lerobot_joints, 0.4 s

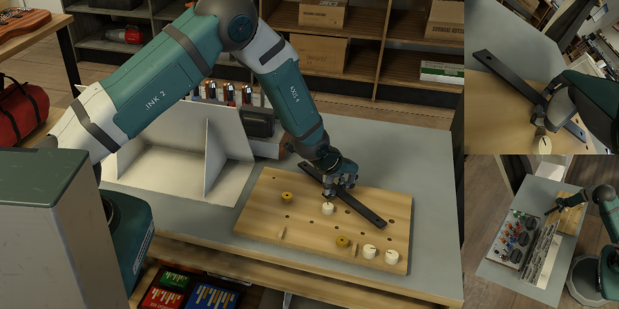R joints 52 52 101 -10 -1, 440 -464 21, -1 -1 -100, 63 -78 0, 10, tips 17 29 106, 18 64 108, 7 44 64. Torso joints 668. Base. Camera -436 -345 767, 80 13 -59, 14 -99 -3
{"j1.pos": 52.1, "j2.pos": 52.4, "j3.pos": 100.7, "j4.pos": -10.3, "j5.pos": -1.2, "grip.pos": 10, "thumb_x.pos": 17.3, "thumb_y.pos": 29.1, "thumb_z.pos": 106.4, "index_x.pos": 17.6, "index_y.pos": 64.0, "index_z.pos": 107.8, "middle_x.pos": 6.6, "middle_y.pos": 43.7, "middle_z.pos": 64.5, "t1.pos": 668.1, "forward.pos": 0.0, "left.pos": 0.0, "turn_left.pos": 0.0}

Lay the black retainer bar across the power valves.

{"j1.pos": 52.1, "j2.pos": 50.1, "j3.pos": 101.7, "j4.pos": -9.0, "j5.pos": -1.2, "grip.pos": 0, "thumb_x.pos": 17.4, "thumb_y.pos": 34.6, "thumb_z.pos": 103.8, "index_x.pos": 18.7, "index_y.pos": 56.1, "index_z.pos": 104.3, "middle_x.pos": 6.6, "middle_y.pos": 44.7, "middle_z.pos": 62.5, "t1.pos": 668.2, "forward.pos": 0.0, "left.pos": 0.0, "turn_left.pos": 0.0}
